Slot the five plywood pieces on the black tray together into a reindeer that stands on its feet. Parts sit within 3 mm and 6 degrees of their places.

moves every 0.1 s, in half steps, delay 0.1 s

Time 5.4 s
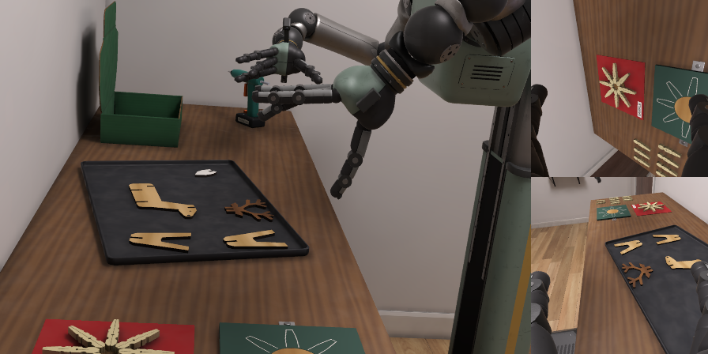C518 R520582681495520402400499504126t500424645i523603629m500574647r477603629e595582775 L521577509434575501574566484126t500576645i523399631m500426647r477399631e558468555

L448494478433548506500
L450494479433548502500
L450496479432546499500
L450496479430546498500
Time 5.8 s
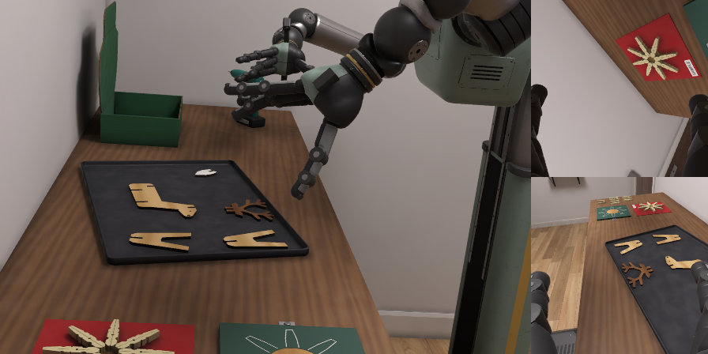C518 R520582681495520402400499504126t500424645i523603629m500574647r477603629e595582775 L509575504430571489556545431126t500576645i523399631m500426647r477399631e550472561

L450496479431546496500
L451496477430544493500e464530535
L453496478430540491500e464532540
L453496478428540490500
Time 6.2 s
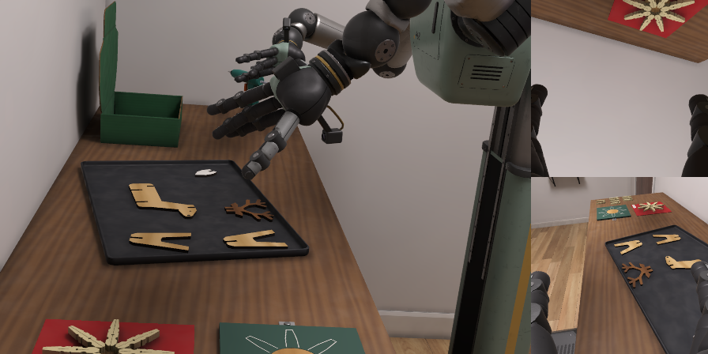C518 R520582681495520402400499504126t500424645i523603629m500574647r477603629e595582775 L498575499427565478527498404126t500576645i523399631m500426647r477399631e542478568

L452496480430540486500
L450496479431538484500
L448494478429536483500
L451496477428534481500
